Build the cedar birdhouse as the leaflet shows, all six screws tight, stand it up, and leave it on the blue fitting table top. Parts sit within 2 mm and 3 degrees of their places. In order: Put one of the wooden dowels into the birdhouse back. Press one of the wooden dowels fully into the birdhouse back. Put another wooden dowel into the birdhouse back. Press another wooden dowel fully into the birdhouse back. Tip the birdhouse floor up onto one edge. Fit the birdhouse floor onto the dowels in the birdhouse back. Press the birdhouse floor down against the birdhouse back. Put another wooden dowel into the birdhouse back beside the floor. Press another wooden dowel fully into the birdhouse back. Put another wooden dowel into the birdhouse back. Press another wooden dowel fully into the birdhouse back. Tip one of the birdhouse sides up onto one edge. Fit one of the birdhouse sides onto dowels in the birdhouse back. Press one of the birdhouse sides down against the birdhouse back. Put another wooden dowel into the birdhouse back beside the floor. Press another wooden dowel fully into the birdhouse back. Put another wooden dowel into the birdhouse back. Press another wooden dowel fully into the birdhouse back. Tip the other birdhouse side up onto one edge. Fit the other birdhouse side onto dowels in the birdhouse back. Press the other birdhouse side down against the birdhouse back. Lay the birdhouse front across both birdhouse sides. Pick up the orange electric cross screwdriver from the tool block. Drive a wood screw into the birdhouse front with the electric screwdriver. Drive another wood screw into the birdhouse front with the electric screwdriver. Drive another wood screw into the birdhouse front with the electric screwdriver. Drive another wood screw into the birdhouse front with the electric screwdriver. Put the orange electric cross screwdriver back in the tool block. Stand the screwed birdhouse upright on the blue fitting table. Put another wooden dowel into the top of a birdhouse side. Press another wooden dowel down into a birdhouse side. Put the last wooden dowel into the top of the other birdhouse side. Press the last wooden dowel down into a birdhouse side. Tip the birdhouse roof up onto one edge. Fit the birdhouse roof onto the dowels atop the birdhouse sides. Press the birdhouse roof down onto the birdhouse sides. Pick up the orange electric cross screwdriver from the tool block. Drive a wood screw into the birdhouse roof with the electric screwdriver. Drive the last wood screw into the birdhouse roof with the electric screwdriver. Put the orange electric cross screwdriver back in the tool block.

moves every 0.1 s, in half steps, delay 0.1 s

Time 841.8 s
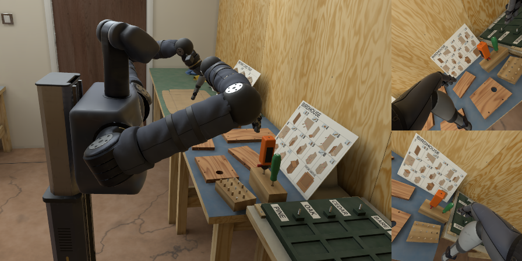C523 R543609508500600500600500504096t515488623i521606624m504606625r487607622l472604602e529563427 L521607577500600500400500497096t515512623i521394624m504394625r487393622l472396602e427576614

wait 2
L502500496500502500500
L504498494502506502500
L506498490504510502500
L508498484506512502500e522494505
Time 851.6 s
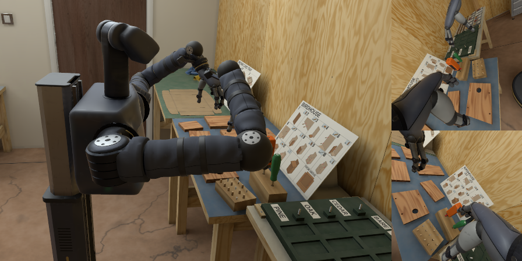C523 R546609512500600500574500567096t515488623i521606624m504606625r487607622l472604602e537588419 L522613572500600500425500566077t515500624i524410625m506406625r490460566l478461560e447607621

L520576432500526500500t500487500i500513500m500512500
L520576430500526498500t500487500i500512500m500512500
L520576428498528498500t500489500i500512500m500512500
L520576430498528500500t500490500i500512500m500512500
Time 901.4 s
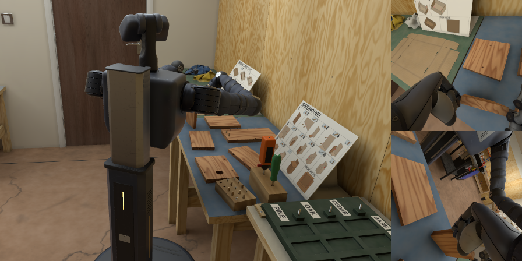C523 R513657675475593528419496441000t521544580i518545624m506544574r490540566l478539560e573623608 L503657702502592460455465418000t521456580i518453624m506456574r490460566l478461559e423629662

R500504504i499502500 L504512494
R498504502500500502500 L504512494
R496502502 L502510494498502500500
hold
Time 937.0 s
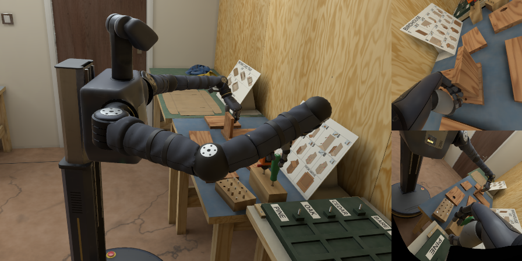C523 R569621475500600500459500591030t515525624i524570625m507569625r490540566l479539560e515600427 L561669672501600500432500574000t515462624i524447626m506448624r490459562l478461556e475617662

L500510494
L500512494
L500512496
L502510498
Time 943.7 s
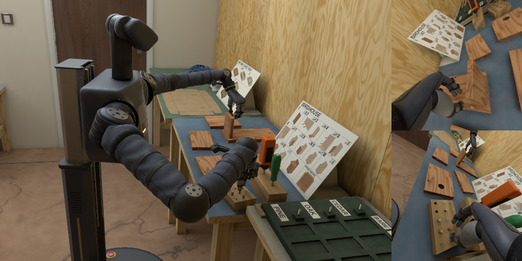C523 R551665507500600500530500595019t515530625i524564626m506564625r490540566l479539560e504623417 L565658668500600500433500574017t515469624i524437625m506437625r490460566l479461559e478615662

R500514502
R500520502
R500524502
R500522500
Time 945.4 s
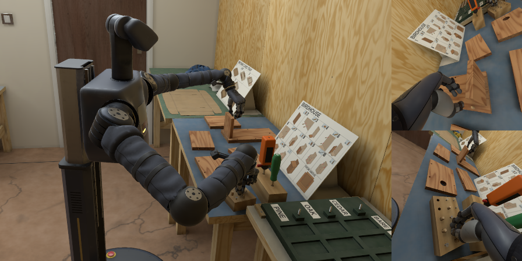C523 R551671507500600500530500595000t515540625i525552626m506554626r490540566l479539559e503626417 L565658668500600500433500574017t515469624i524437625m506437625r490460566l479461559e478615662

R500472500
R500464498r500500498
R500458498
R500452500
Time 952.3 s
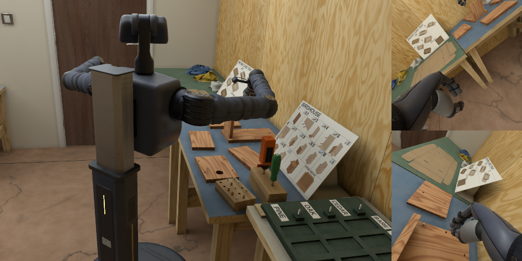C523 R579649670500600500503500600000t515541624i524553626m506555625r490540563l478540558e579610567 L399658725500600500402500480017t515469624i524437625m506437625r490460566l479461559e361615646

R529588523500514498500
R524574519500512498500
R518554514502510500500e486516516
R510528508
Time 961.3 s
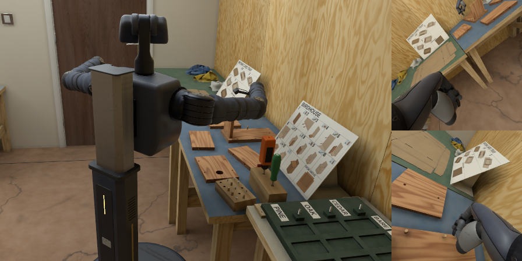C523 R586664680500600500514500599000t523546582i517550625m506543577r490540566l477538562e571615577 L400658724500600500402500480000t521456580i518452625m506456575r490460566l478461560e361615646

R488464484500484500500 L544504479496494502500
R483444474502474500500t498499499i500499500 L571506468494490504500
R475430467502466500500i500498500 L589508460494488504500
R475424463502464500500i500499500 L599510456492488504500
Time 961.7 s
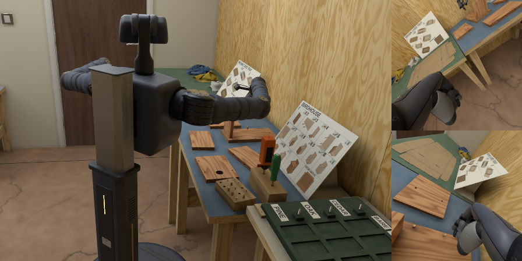C523 R583655676500600501499499600000t521544581i517548625m506544574r490540566l477538559e574614574 L411659720499600497403498475000t521456580i518452625m506456575r490460566l478461560e360615645

R473422463502462502500 L601512456492486504500
R473422463500462502500i500501500 L601512458492486502500
R471422463500462500500 L601510458492488502500
R471426463502462500500 L601510456490488504500
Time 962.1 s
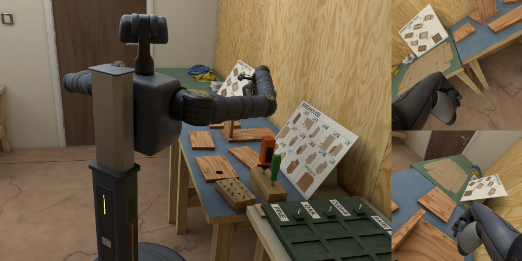C523 R577639668500600502472498596000t521544580i517547624m506544574r490540566l477538559e578609568 L432662710497600491406494466000t521456580i518452625m506456575r490460566l478461560e362618646

R471438463502462502500e508474488 L601510456492486504500e537520523
R473458463500462502500i500502501 L601512456492486504500
R473474463500462500500 L601510456492486502500
R471488463502462500500 L601512456492486502500
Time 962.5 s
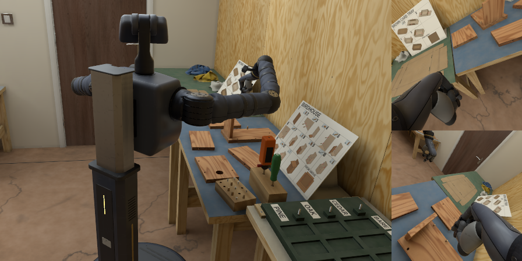C523 R571627660499600504447496585000t521544580i518546624m506544574r490540566l477538559e581604566 L454664701495599484410488458000t521456580i518452625m506456575r490460566l478461560e370623651

R473498463502462500500 L599512456492486504500
R473502463500462500500 L599512456490488504500
R473500463500462500500 L601510456492488504500
R473498463500464502500 L601510456492486504500
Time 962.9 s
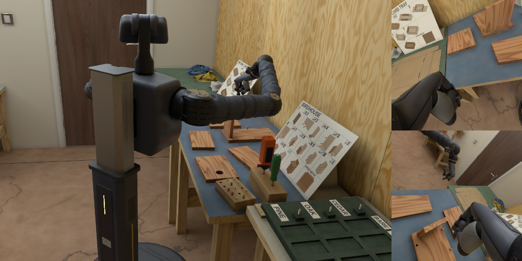C523 R565627653499600505426496567000t521544580i518548625m506544574r490540566l477538559e582606563 L475666691494597477415483450000t521456580i518452625m506456575r490460566l478461560e384629656

R473500463500464502500 L601512456492486504500
R471502463502462500500 L601512456492486504500
R471500465502462500500 L599512456492488504500e588512510
R473500463500462500500 L599510456492488502500e588508506
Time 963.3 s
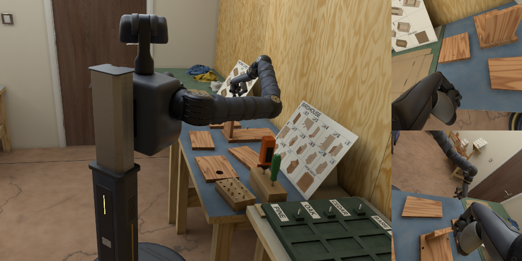C523 R559627645497600506410495544000t521544580i518548625m506544574r490540566l477538559e582608562 L497669682494595470421477443000t521456580i518452625m506456575r490460566l478461560e402634660

R473500463500462500500 L599510456492486502500
R473500463502464500500e502500498 L599512456492486504500
R473500463502464500500e502498498 L595510458494488504500
R473500463500464500500 L579508466494490502500
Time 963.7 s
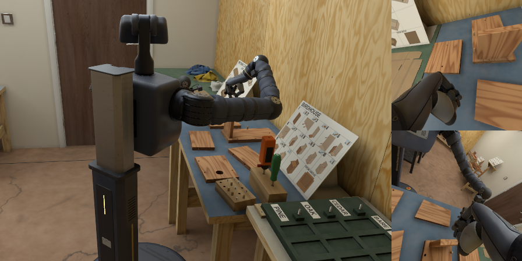C523 R554627637496600506402495518000t521544580i518548625m506544574r490540566l477538559e582609562 L518671673495593463427471438000t521456580i518452625m506456575r490460566l478461560e422636660

R471500465500462500500 L559506475496492502500
R469508465500462500500 L530504487
R471520465502462500500
R471542465502464500500
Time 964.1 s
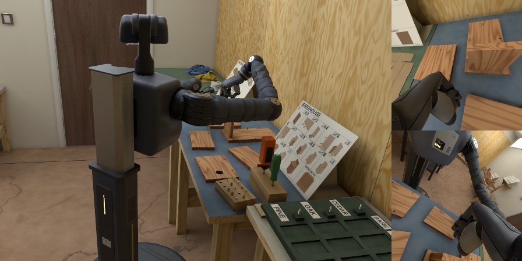C523 R548628630494600506401495490000t521544580i518548625m506544574r490540566l477538559e582610562 L528672668495592461431469435000t521456580i518452625m506456575r490460566l478461560e435636658

R471562463500464500500e502522488
R473582463500462500500e504520484
R473590463502462500500e500532486
R471594465502464500500e496542488
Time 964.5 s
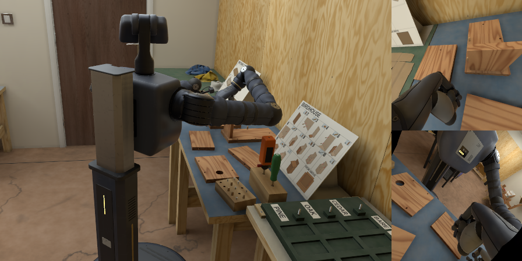C523 R542642622493600505407496463000t521544580i518548625m506544574r490540566l477538559e582615560 L528672668495592461431469435000t521456580i518452625m506456575r490460566l478461560e435636658

R473594465500464500500e492544492
R473592465500464500500e490542494
R473588465502464500500e490540494
R477574471502470500500
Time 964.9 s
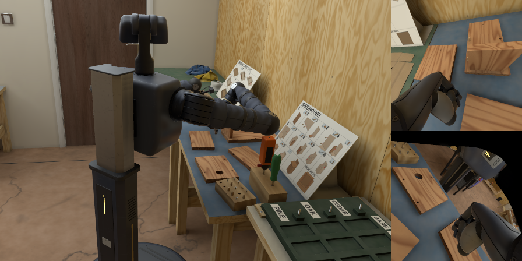C523 R536662615492600504420496440000t521544580i518548625m506544574r490540566l477538559e581624558 L528672668495592461431469435000t521456580i518452625m506456575r490460566l478461560e435636658

R483554478500478500500
R490528488500488500500
hold
R500500500
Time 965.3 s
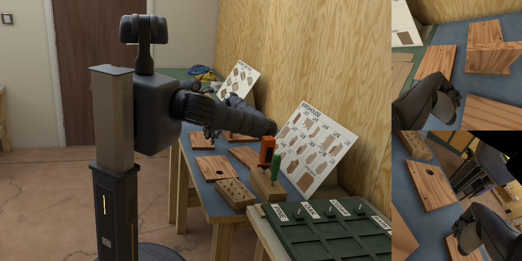C523 R533672611491600504429497429000t521544580i518548625m506544574r490540566l477538559e579630557 L528672668495592461431469435000t521456580i518452625m506456575r490460566l478461560e435636658

hold
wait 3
R500518502 L500518500
R500534504 L500534500
R498540504 L500542498498500498500
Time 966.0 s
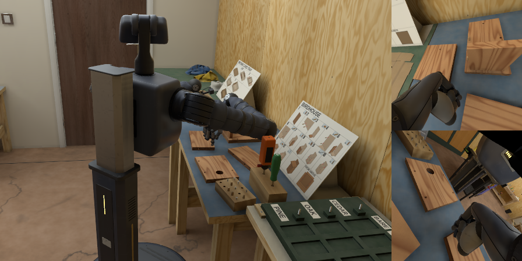C523 R533674611491600504429497430000t521544580i518548625m506544574r490540566l477538559e579630557 L528674668495592461431469435000t521456580i518452625m506456575r490460566l478461560e435637657

R498534504 L500536498
R498522506 L500524494
R500510510500502500500 L500510490
R500504512 L500502486
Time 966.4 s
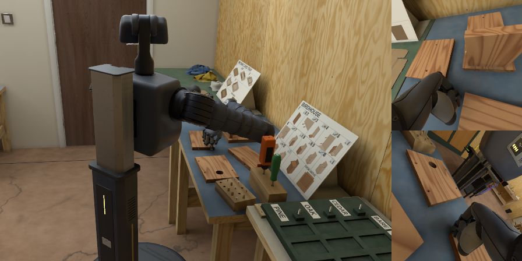C523 R532680612491600504429496430000t521544580i518548625m506544574r490540566l477538559e578634558 L528681667496592460430469435000t521456580i518452625m506456575r490460566l478461560e434640656

R500500510 L500500488
R498494508 L500494492
R498486504 L498488494i500501500
R496470502i500498499 L496472496i500502499
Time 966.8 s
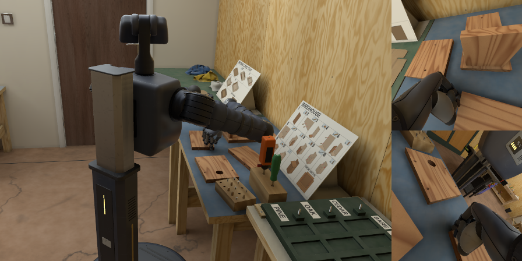C523 R532680614491600503429496430000t521544580i517550625m506544574r490540566l477538559e577634559 L528680665496592461430469435000t521456580i517450625m506456575r490460566l478461560e434641656

R494454502i500497499 L494456496i500503499
R488446502i500496499e508472506 L490444496
R486442502i499498499e510462510 L486442494
R482442502i500497499e510458512 L482446494i500503499
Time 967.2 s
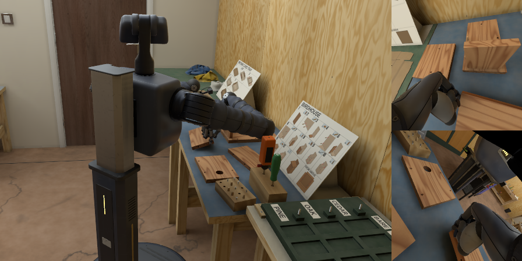C523 R530671614491600504429496430000t521544580i517550625m506544574r490540566l477538559e578630560 L526671665496592461431469435000t521456580i517450625m506456575r490460566l478461560e433638657

R476446499e506466512 L478448495
R468450499i500496499e500476514 L470450493i500504499
R464456499i500494498e496482518 L464456493500500500500
R464466499502500496500 L464468493500500494500i501505498
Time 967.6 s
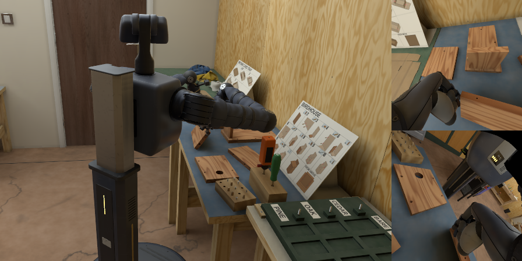C523 R525660613491600504429496430000t521544580i517550625m506544574r490540566l477538559e579623563 L521661665496592461431470435000t521456580i517450625m506456575r490460566l478461560e429634660

R468478499502500488500i500495498 L470478495500500488500
R478488501502500482500 L480488496500502482500
R488494502502500480500i500495498 L490496496500502480500i501506498
R494498502500500486500 L496500494500502486500
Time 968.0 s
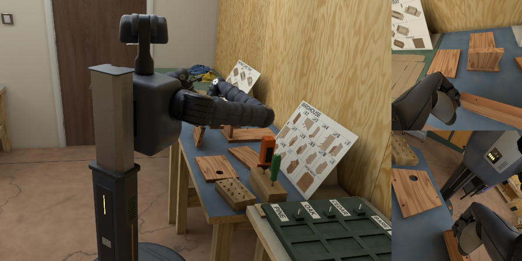C523 R520657613501600505429504430000t521544580i517549625m506544574r490540566l477538559e577620567 L516657665505592462428477434000t521456580i517450625m506456575r490460566l478461560e421635660

Ri500496499 Li501507498
Ri500496499
Ri501494498 L502500496498500500500
Li501506498
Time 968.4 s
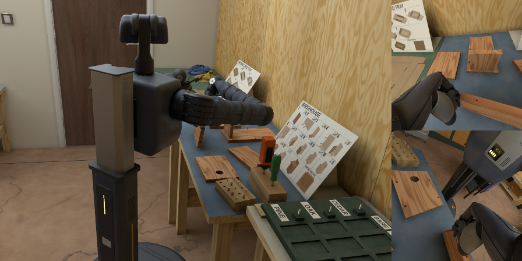C523 R520657613505600505429507430000t521544580i517549625m506544574r490540566l477538559e577619568 L516657665509592462427481434000t521456580i517452625m506456575r490460566l478461560e418637660

L500500494
Ri501494498
hold
hold
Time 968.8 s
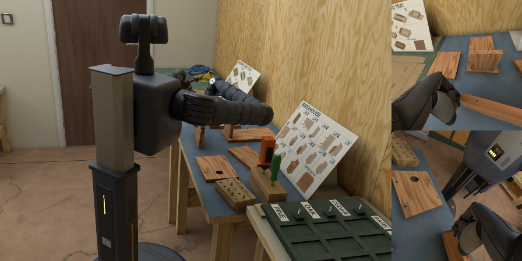C523 R520657613505600504429507430000t521544580i517548625m506544574r490540566l477538559e577619568 L516657665509592462427480434000t521456580i517452625m506456575r490460566l478461560e418637660

hold
hold
hold
hold
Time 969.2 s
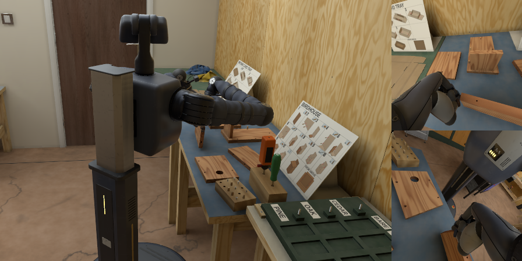C523 R520657613505600504429507430000t521544580i517548624m506544574r490540566l477538559e577619568 L516657665509592462427480434000t521456580i517452625m506456575r490460566l478461560e418637660

hold
Ri500495498
hold
hold
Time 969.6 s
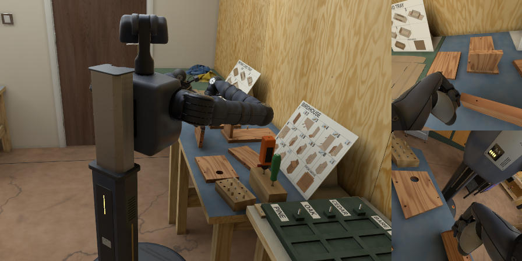C523 R520657613505600504429507430000t521544580i517547624m506544574r490540566l477538559e577619568 L516657665509592462427480434000t521456580i517452625m506456575r490460566l478461560e418637660

R500500502502500494500i500497499 L500502494500502494500
R498502502502500488500 L498504492500502490500
R496506504502500490500 L498508492500500490500i501506498e480506498
R496512504 L500510494e488504498
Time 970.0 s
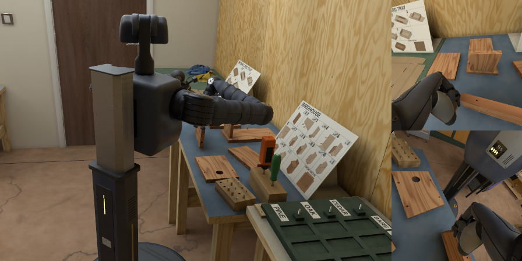C523 R520657613511599505430511430000t521544580i517548625m506544574r490540566l477538559e576618569 L516658665513592462426484434000t521456580i517452625m506456575r490460566l478461560e416638659

R500512502 L502510494
R502510502 L504508494
L502506494
hold
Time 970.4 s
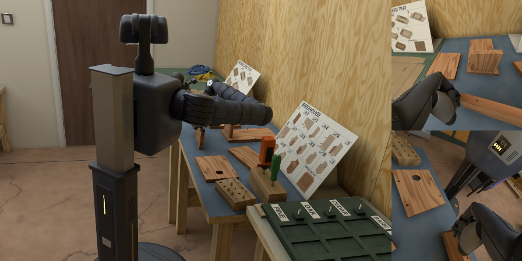C523 R520660613511599505430512430000t521544580i517548624m506544574r490540566l477538559e576619569 L516659665515592463426485434000t521456580i517452625m506456575r490460566l478461560e414638659

hold
hold
R500500500 L502502498
R500500496 L500500502
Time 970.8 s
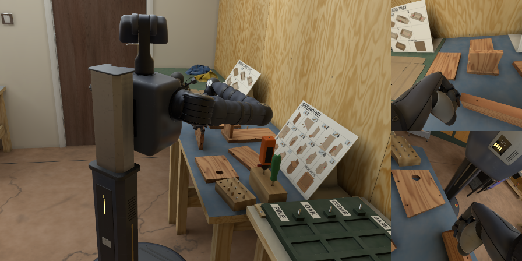C523 R520660613511599505430512430000t521544580i517548624m506544574r490540566l477538559e576619569 L516660665515592463426485434000t521456580i517453624m506456575r490460566l478461560e414639659

R500496490 L500496506
R500488488 L500490510i500503499
R500474488i500499500 L500474510i500502499
R502462492i500502501e508464500 L498460506i500499500
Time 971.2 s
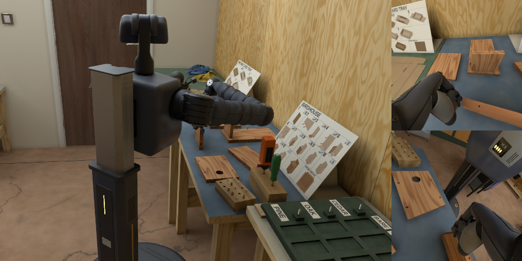C523 R520658611511599506430512430000t521544580i518545624m506544574r490540566l477538559e577619568 L516658667515591462426485434000t521456580i518456623m506456575r490460566l478461560e414638659

R502458496e508448504 L500456502i499497501
R500462500 L500462500i499496502
R498478500i500501500 L500478500
R500492500 Li500499500
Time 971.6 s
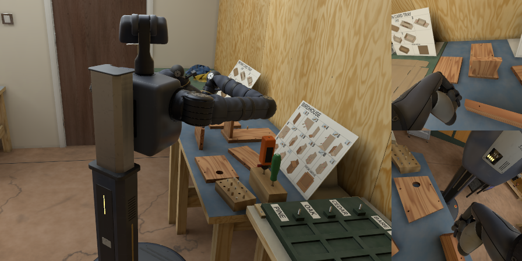C523 R520650610511599506430512430000t521544580i518547624m506544574r490540566l477538559e578611568 L515650667515591462426485434000t521456580i517453624m506456575r490460566l478461560e416635661

L500500500
hold
hold
Li500498501
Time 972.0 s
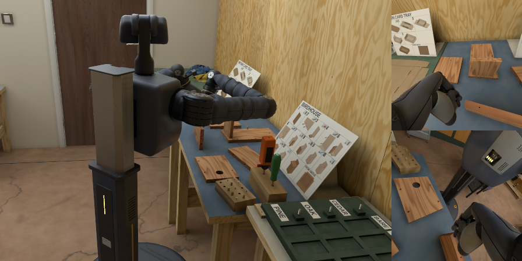C523 R520650610511599506430512430000t521544580i518547624m506544574r490540566l477538559e578611568 L515650667515591462426485434000t521456580i518455624m506456575r490460566l478461560e416634661

hold
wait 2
Li499498501
Lt499500511i499488503m500500506
Lt497512533i500468504m499496525
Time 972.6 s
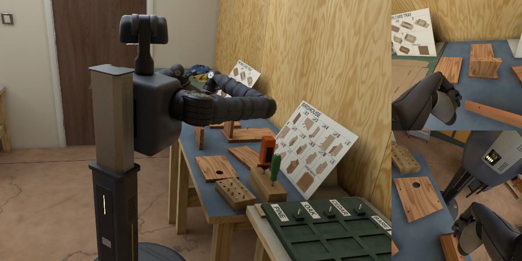C523 R520650610511599506430512430000t521544580i518547624m506544574r490540566l477538559e578611568 L515650667515591462426485434000t521456580i518452625m506456575r490460566l478461560e416634661

Lt495538543i503453502m499471545
Lt495551531i505458499m499447542l501500500
Lt497544511i506470496m500444524
Lt499524498i504484496m502466505
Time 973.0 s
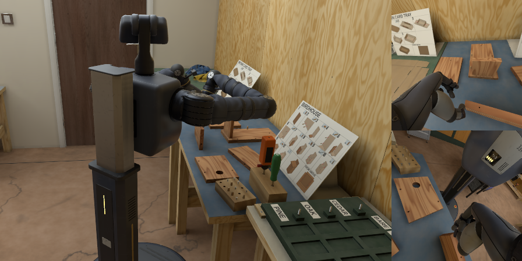C523 R520650610511599506430512430000t521544580i518547624m506544574r490540566l477538559e578611568 L515650667515591462426485434052t516488625i519410628m504431620r490460566l478461560e416634661

Lm501484500
hold
hold
R508492494500508500500 L500500490504506500500t500491501i500504501m500504499
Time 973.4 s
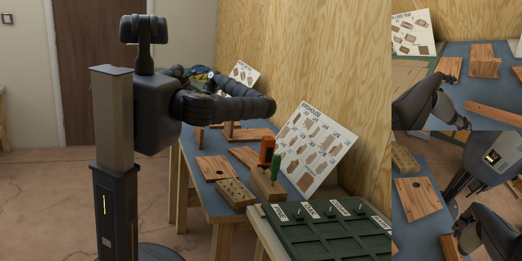C523 R520650610511599506430512430000t521544580i518547624m506544574r490540566l477538559e578611568 L515650667515591462426485434096t515511623i523394624m506395626r490460566l478461560e416634661

R516486486500518500500 L503498478508514500500t500483501i500512501m500512499
R527480477502526500500 L505498466514522500500t500484501i500512501
R533478471502532502500 L505498458518526500500t499486500i500512500m500513500
R535482469502534502500 L503498452518528500500t499486501i500511500m500513501
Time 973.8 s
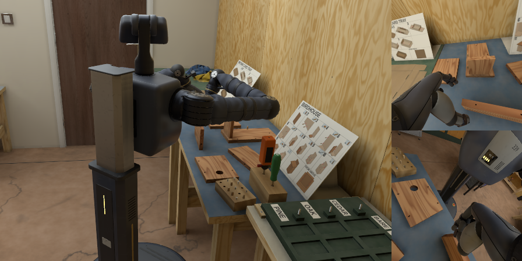C523 R523647608512599505422512438000t521544580i518547624m506544574r490540566l477538559e581610563 L516650663511593466420488441077t516497624i523405626m506404625r490460566l478461560e416634661

R535490469502536502500 L503500452518528500500t500486500i500511500m500513500
R535496469502536502500 L503500454518528500500t500487500i500511500m501512500
R537500467500536502500e524492425 L505500454520530500500t500495500i500511500m501512500
R537500467500536502500 L505498452520530500500t500498500i500511500m500510500
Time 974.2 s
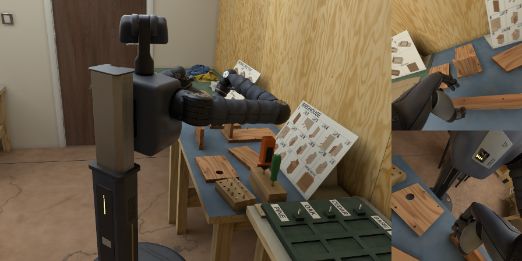C523 R531645601511599504409512461000t521544580i518547624m506544574r490540566l477538559e588609549 L516650654505597478410495457047t515481624i523418626m506419625r490460566l478461560e418634661

R535500469502536502500 L503498452518530500500t500498500i500505500m500505500
R535500471502536502500 L503500452518528500500t500500499i500501500m500501500
R533500471502534500500 L503500456518526500500t501491498i500504499m500504499r500500498l500499499
R529500475502528500500 L501500464514522500500t500499500i500502500m500501500r500500499l501500500
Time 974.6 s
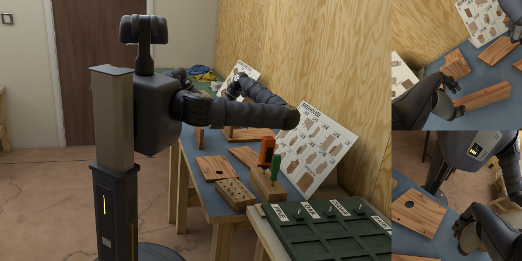C523 R538645594511599501401511487000t521544580i518547624m506544574r490540566l477538559e591608532 L517650644501600491403499477035t515478624i523427626m506428625r490460566l478461560e421633661

R520500482500520500500 L501500472510518500500t501493499i500505499m500504499r500500499l501500499
R510500490500512500500 L500500484506510500500t500503501i500499500m500499500r500500501l500500501
Li500499500
Lm500498501
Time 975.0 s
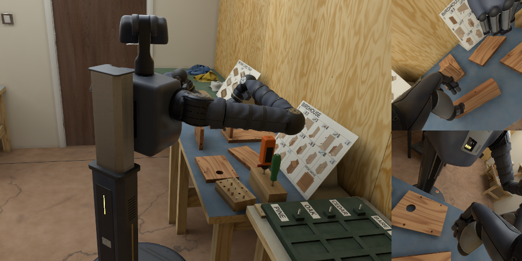C523 R543645590511599501401511502000t521544580i518547624m506544574r490540566l477538559e592608522 L517650638501600500401501490027t516473624i523431625m506431624r490460565l479461559e423633661

hold
Ll501500500
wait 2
L500512500
L502526498
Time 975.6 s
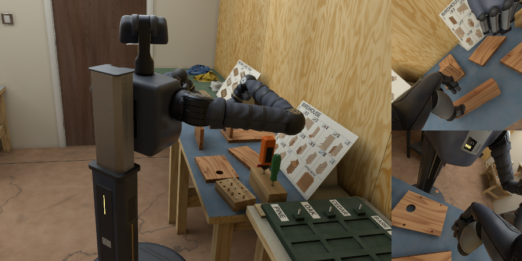C523 R543645590511599501401511503000t521544580i518547624m506544574r490540566l477538559e592608522 L517650639501600500401501490032t515477624i523429625m506429625r490460566l479461560e423633661

L502538498
L500542498500500502500
L500538500
L500530500
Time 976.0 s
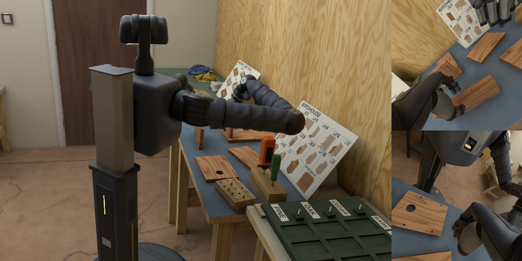C523 R543645590511599501401511503000t521544580i518547624m506544574r490540566l477538559e592608522 L518657638500600500401500490032t515477624i523429625m506429625r490460566l479461560e422636660

L500518500
hold
hold
Lt500496500i500503500m500505500
Lt500495500i500504500
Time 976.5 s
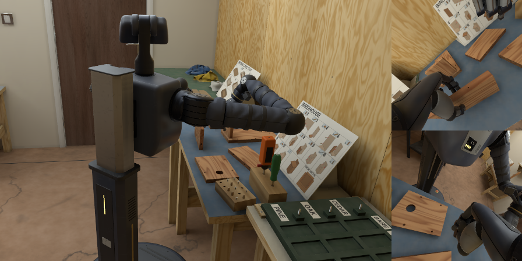C523 R543645590511599501401511503000t521544580i518547624m506544574r490540566l477538559e592608522 L518661638500600500401500490032t515477624i523429625m506429625r490460566l479461560e421638659

Lt500495500i500504500m500506500
Lt500496500i500504500m500506500
Lt500496500i500504500m500506500
Lt500496500i500504500m500506500
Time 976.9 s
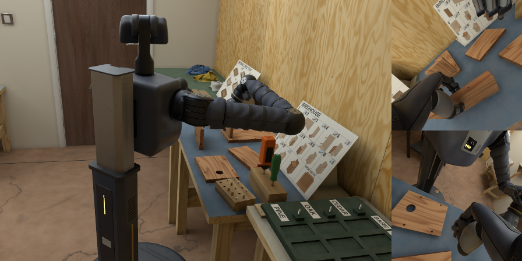C523 R543645590511599501401511503000t521544580i518547624m506544574r490540566l477538559e592608522 L518661638500600500401500490021t515472624i523434625m506436626r490460566l479461560e421638659

Lt499496500i500504500m500506500
Lt500501500i500504500m500501499
Li500504500
Li500505500
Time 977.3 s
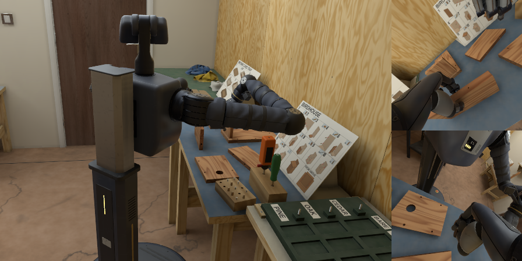C523 R543645590511599501401511503000t521544580i518547624m506544574r490540566l477538559e592608522 L518661638500600500401500490016t515470625i523439625m507440626r490460566l479461560e421638659

Lt500497500i500501500m500501500
Lt500489498i500502499m500504499r500500499l500500499
Lt501481494i499506497m499508497r500500497l500500497
Lt502477492i498510496m499511495
